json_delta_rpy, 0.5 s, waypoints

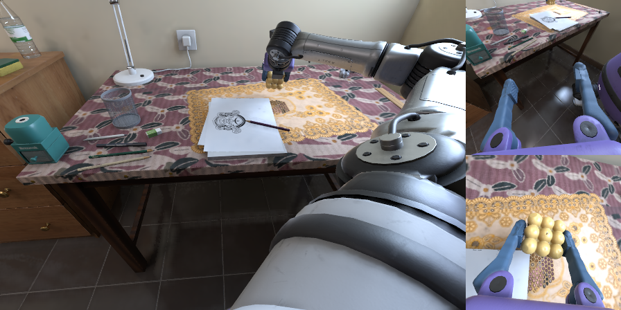R 450 -711 87, 39 -62 -68, -85 -53 0, 60. L 469 106 111, 3 -92 -38, -95 -15 28, 100. Camera 94 -64 367, 48 -56 -67, -76 -65 0

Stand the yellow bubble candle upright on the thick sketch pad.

{"right": {"position": {"x": 8.5, "y": 96.8, "z": -22.8}, "rotation": {"roll": 0.3, "pitch": -0.1, "yaw": 10.9}, "grip": 0.48}, "left": {"position": {"x": 0.1, "y": 0.2, "z": -0.1}}}
